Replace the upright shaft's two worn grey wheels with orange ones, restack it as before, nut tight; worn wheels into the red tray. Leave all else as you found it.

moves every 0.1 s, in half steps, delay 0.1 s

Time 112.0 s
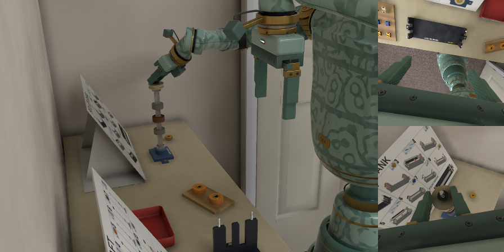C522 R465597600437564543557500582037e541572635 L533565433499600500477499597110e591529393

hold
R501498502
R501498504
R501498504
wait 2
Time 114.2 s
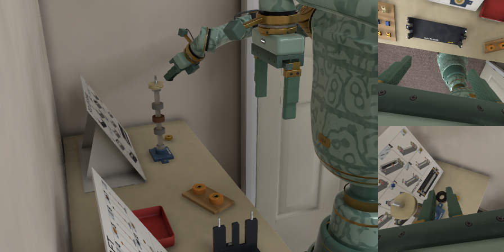C522 R478607619438564545559500580021e558564649 L533565433499600501477499597110e591529393

R520604507
R518606499500502500500
R517606495499502498500e492536486
R515608494
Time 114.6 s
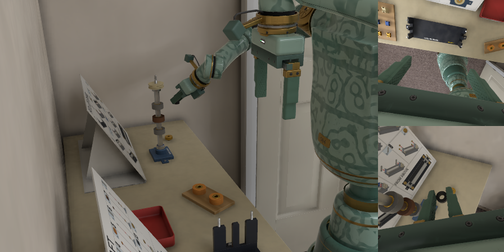C522 R481627619439564547561500579021e558571647 L533565434499600500477499597110e591529393

R513604493500502500500
R513606493
R511602495
R508588498
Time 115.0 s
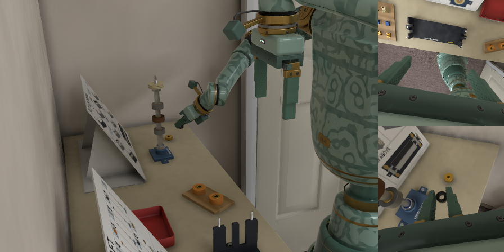C522 R483650618440564548562500578021e556582642 L533565434499600500477499597110e591529393

R504568499
R501546498
R501532498
R502516499
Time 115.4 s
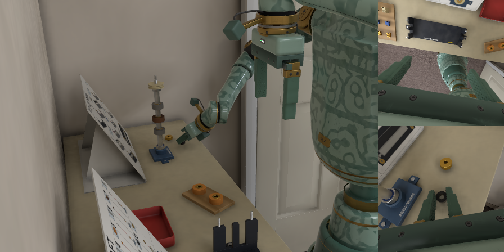C522 R483661618440564548562500578021e556588638 L533565433499600500477499597110e591529393

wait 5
R500498500
hold
R500498500
hold
hold
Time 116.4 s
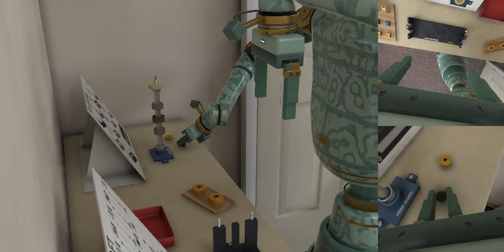C522 R483662618440564547562500579021e556588638 L533565434499600500477499597110e591529393

R500502500
R500506500
R502510499
R502510499
R501510502
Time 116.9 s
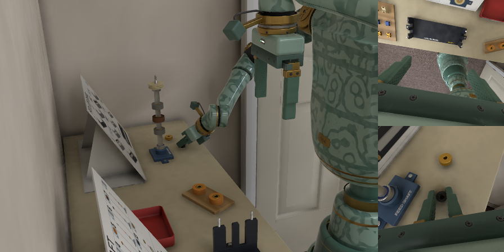C522 R483663617440564548562500579021e556589638 L533565433499600500477499597110e591529393

R500500500
hold
hold
hold
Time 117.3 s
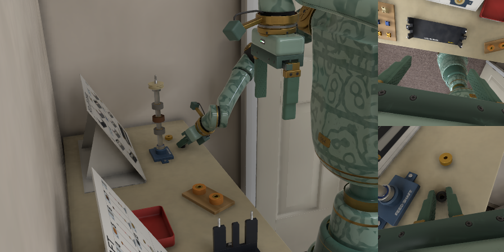C522 R483663617440564547562500579021e556589638 L533566434499600500477499597110e591529393

hold
hold
R501500502500502500516
hold
hold
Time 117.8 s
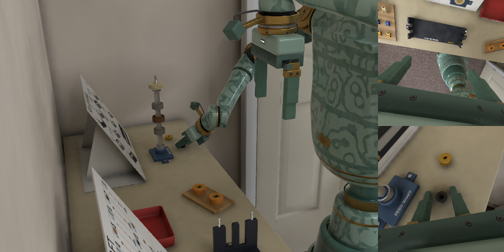C522 R483663618440564548563500578037e556589637 L533565434499600500477499597110e591529393

hold
R500494500
R500482500
R501462498
R504434493
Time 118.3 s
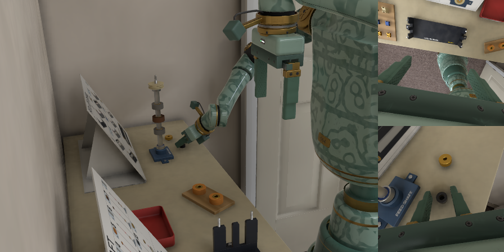C522 R483661618440564548563500578037e556587639 L533565434499600500477499597110e591529393

R506408484500498500500
R513400470
R516400457500498500500
R510402450500496500500
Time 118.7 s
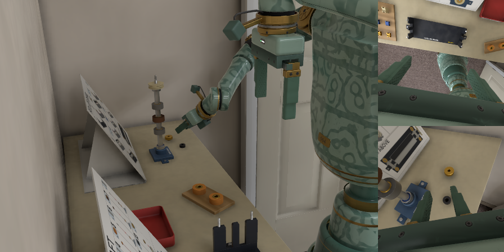C522 R485642613439564547561500579037e557580643 L533565434499600500477499597110e591529393

R501400448500496500509
R491400451
R483400451502498499522
R473402453502496499500e458494474
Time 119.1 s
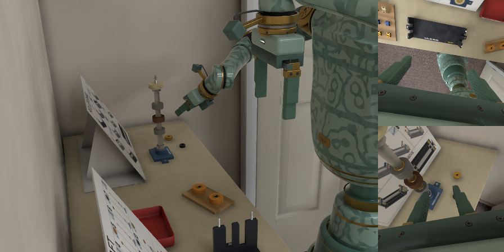C522 R485619601438564545559500581059e552579640 L533565434499600500477499597110e591529393

R463406460500496500508
R450416476
R443438494500498500500
R436462517501498502500
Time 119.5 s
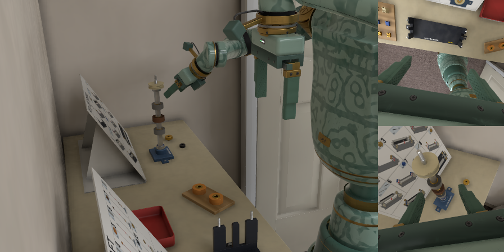C522 R475602595438565544557500582067e544577635 L533566433499600500477499597110e591529393

R442484530
R456494528
R470498520
R487500512
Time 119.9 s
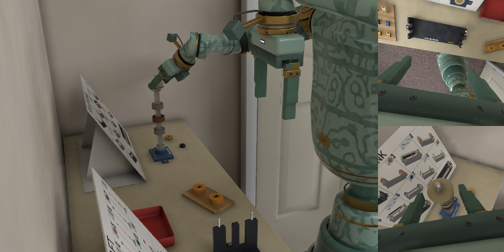C522 R466600600437564544557500582067e542575635 L533565434499600500477499597110e591529393

R497500505
hold
hold
hold
hold
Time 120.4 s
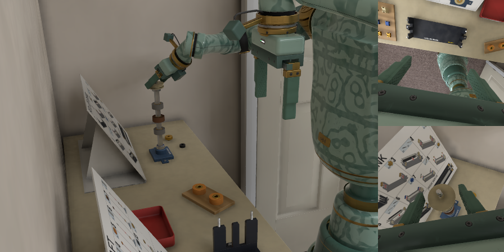C522 R465600601437564543557501582067e543575635 L533565433499600500477499597110e591529393

hold
R502500499
hold
hold
R500500500500500500475
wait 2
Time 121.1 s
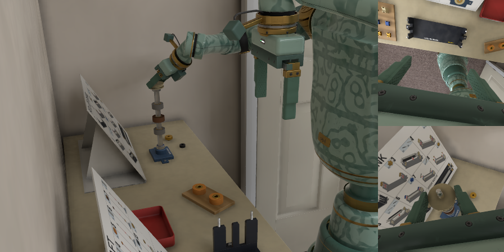C522 R465600601437564543557500582051e543575635 L533565433499600500477499597110e591529393

hold
R502498501
R502488501
R500474500
R500454500
R500438500
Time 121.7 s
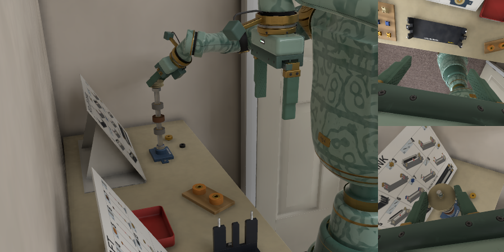C522 R465597601437564543557500582051e542573635 L533565434499600500477499597110e591529393

R499434490
R502442475500502500500
R503470450500504500500
R503506425500504500500
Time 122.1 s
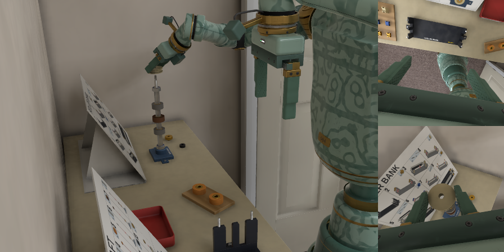C522 R465584598437564544558501582051e536571630 L533565434499600500477499597110e591529393

R502540413502506499500
R505562414502506499500
R506578426501506502500
R506590443499506502500
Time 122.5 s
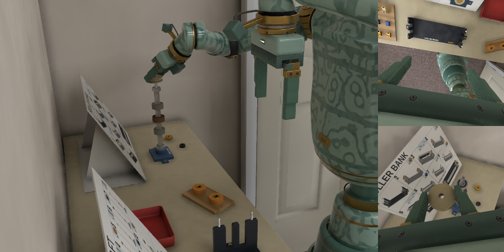C522 R466594580439564547561500579051e529578616 L533566433499600500477499597110e591529393

R505600457498506501500
R506604467500506500500
R504608476500506500500
R504608484500504500500
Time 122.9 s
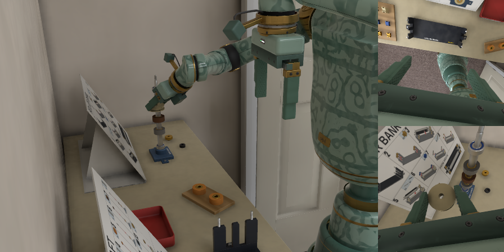C522 R466615571442564550565500576051e530588608 L533565434499600500477499597110e591529393

R504610491498504501500
R504610493498504501500
R503610495500504500500
R503610495500502500500e505524470
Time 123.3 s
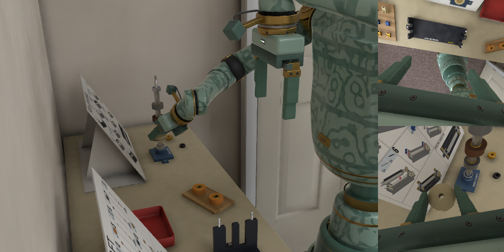C522 R467641569444564553569500573051e532594602 L533565434499600500477499597110e591529393

R503598495
R501578498498500501500
R501558502
R501540502
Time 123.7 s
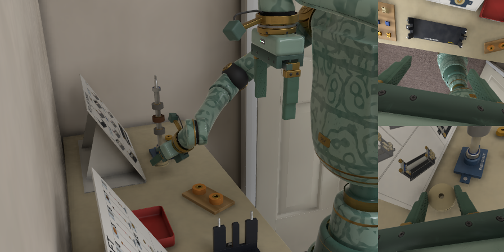C522 R467658568444564553569500572051e533599596 L533565433499600500477499597110e591529393

R501520502
R502508499
hold
hold
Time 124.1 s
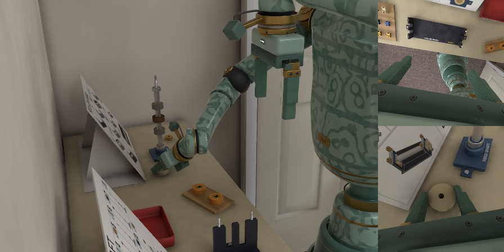C522 R467662568444564553569500572051e534599596 L533565433499600500477499597110e591529393

hold
R501502502
R501506502
R500510500
R500512500
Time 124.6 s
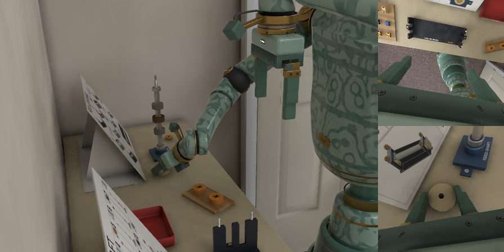C522 R467663568444564553569501572051e534600595 L533565433499600500477499597110e591529393

R500498500
hold
hold
hold
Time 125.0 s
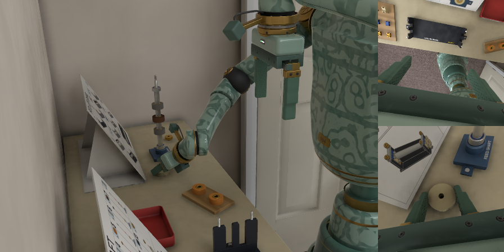C522 R467663568444564553569500572051e534600595 L533566433499600500477499597110e591529393

hold
hold
R502500499500500500517
hold
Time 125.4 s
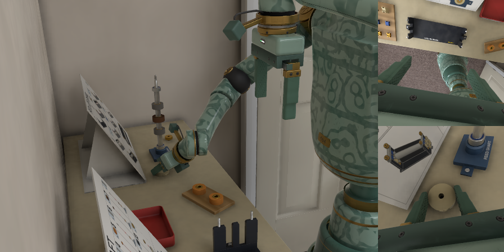C522 R467663568444564553569500572068e534600595 L533565433499600500477499597110e591529393

hold
hold
hold
R501488502
R501472502
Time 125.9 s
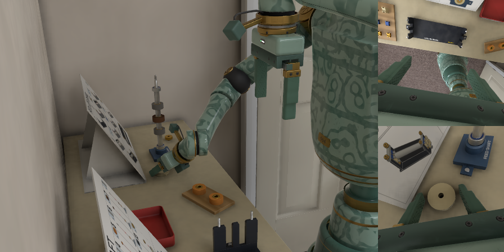C522 R467662568444564553569500572068e534599596 L533566433499600500477499597110e591529393

R501448504
R504422509500500500494
R509408520500498500500
R512404532500494500496
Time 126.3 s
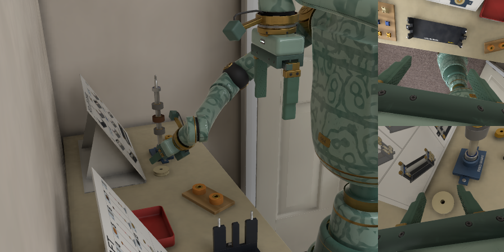C522 R468645571443564552568501573058e534596603 L533566433499600501477499597110e591529393

R517406541500492500500
R518408547502492499495e508460570
R519408549502492499500
R519408549502492499496
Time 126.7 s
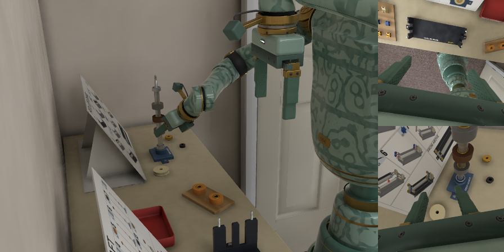C522 R472628579440564548563501577053e536588618 L533566433499600501477499597110e591529393

R521410548499492498500
R519410549499494498497
R505414552502494499500
R488428557502494499500
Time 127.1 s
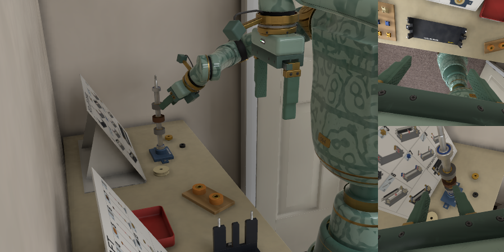C522 R475610589438564545559501581046e540579630 L533565434499600501477499597110e591529393

R471448555500496500500
R461474547
R460490535
R467496523
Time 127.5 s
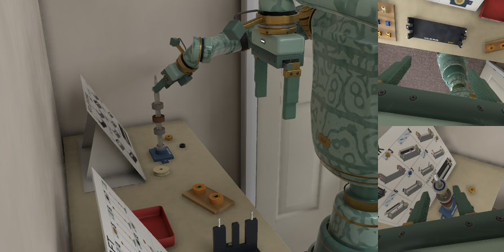C522 R468603599437564544557500582046e542573636 L533565434499600500477499597110e591529393

R479498514
hold
hold
R502500499500498500475
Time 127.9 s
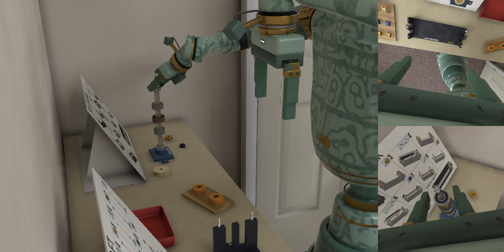C522 R465603601437564544557500582046e542572636 L533565434499600500477499597110e591529393

hold
R502500499500500500500
hold
hold
R500488500
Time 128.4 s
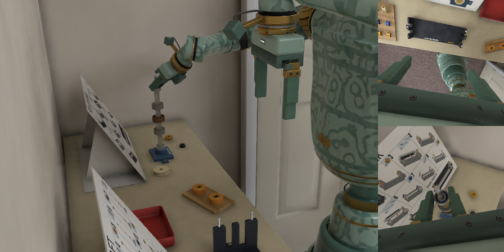C522 R465603601437564543557500582029e542572636 L533565433499600500477499597110e591529393

R500470500500500500490
R500444500
R501424502
R504422499
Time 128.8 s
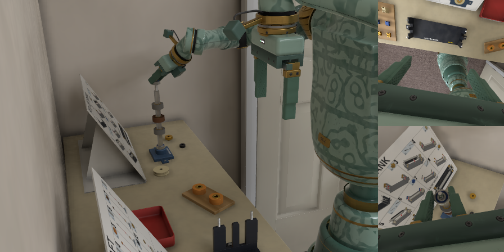C522 R465593601437564543557500582028e541569636 L533565434499600500477499597110e591529393

R513432493
R527472485
R543524481
R548568486500498500500
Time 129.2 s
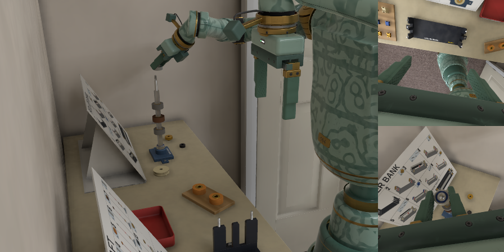C522 R470587598436564543557501582028e541567636 L533566433499600500477499597110e591529393

R546590492500496500500
R539600498499496498500
R534604504499496498500
R530604505
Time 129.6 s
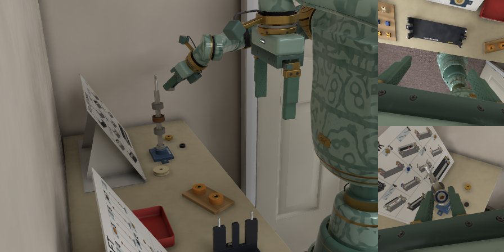C522 R479610598436564541554500584028e547573639 L533565433499600501477499597110e591529393

R528602505500496500500
R527602508
R527604509500496500500
R527604508e514522498
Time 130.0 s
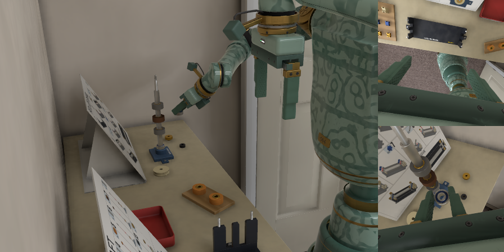C522 R484632599435564540553500585028e551579640 L533565433499600500477499597110e591529393

R526602506498496501500
R522600505
R518602506499498498500
R511584503
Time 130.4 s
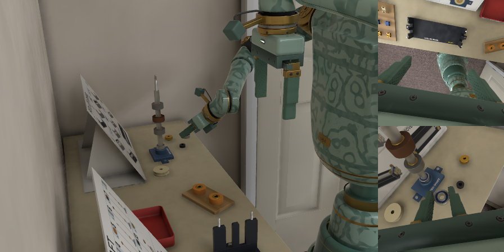C522 R487651600434564539551500586028e553586638 L533565434499600500477499597110e591529393

R506560500
R502540499
R502532499
R502520501
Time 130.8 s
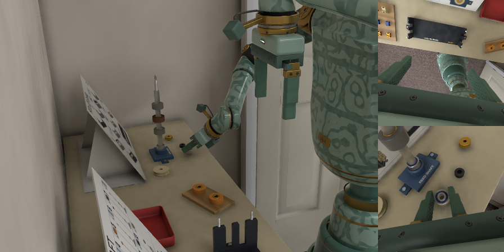C522 R488663601434565539551500586028e553590635 L533565433499600500477499597110e591529393

hold
R500500500
hold
R500500500500500500517
hold
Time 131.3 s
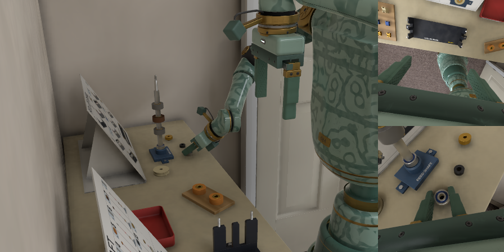C522 R488663601434564539551500586038e553591634 L533565433499600500477499597110e591529393

hold
hold
hold
R500490500
R500476500
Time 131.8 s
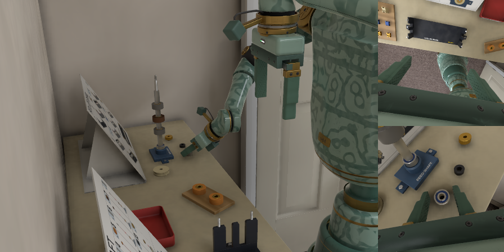C522 R488663601434564539551500586045e553590634 L533566433499600500477499597110e591529393

R498452499
R495426497500500500496
R488410493
R482404488500504500497
